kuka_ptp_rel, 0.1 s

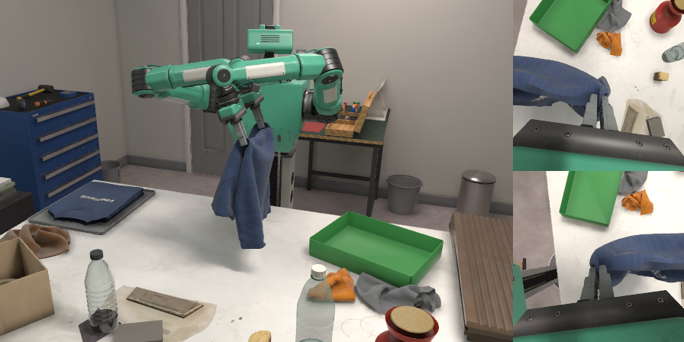R joints 108 19 -79 107 -68 80 1, 447 71 1255, -2 36 -93, 100 1 -2, 4. L joints 123 6 -115 67 -64 103 -38, 652 69 1254, -1 36 -93, 100 2 -1, 6. Torso joints 690. Base. Camera 2008 465 1687, -91 -24 -35, -26 97 2

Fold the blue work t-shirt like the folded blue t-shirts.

R: PTP_REL {A1 0.64, A2 -1.84, A3 -0.60, A4 -1.26, A5 -0.43, A6 0.27, A7 1.38}
R: GRIP(1.0)
L: PTP_REL {A1 0.12, A2 1.00, A3 0.16, A4 0.86, A5 -0.26, A6 -0.48, A7 -0.68}
L: GRIP(7.5)
